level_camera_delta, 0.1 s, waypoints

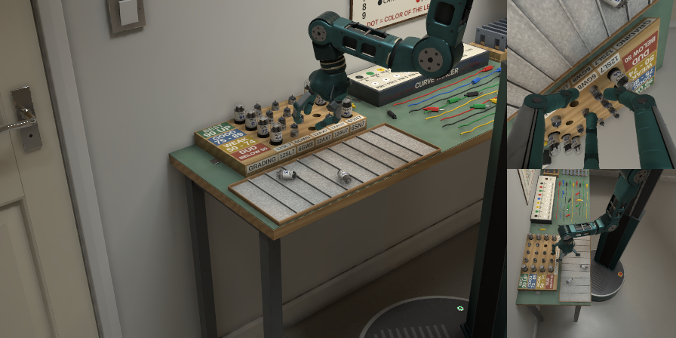R 104 760 1581, -40 88 25, -78 -47 41, 44, tips 0 -31 152, 26 15 152, -26 15 152. Base. Camera 859, -2 49 87, 100 4 0

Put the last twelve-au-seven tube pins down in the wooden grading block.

R477517394469545537499t500500500i500500500m500500499 B500500500
